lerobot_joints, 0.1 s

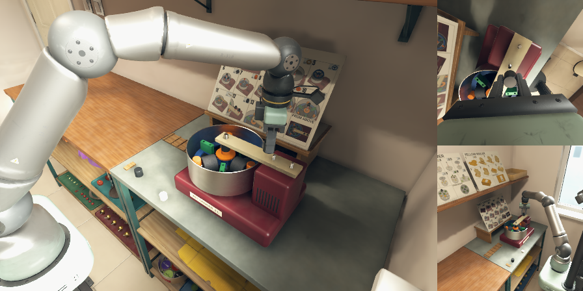R joints 30 35 -4 69 2 75 -154, 553 -326 1102, 0 0 -100, -86 -50 0, 28. Torso joints 538. Base. Camera 64 -556 1494, 62 50 -60, 63 -78 0
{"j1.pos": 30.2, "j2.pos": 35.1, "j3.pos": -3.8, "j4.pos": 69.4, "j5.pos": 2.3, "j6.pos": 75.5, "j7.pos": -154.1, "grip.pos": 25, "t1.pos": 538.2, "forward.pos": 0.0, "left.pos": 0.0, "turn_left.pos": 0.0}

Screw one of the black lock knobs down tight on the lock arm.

{"j1.pos": 30.6, "j2.pos": 36.4, "j3.pos": -3.8, "j4.pos": 67.7, "j5.pos": 2.3, "j6.pos": 75.9, "j7.pos": -154.4, "grip.pos": 0, "t1.pos": 538.2, "forward.pos": 0.0, "left.pos": -0.2, "turn_left.pos": 0.0}
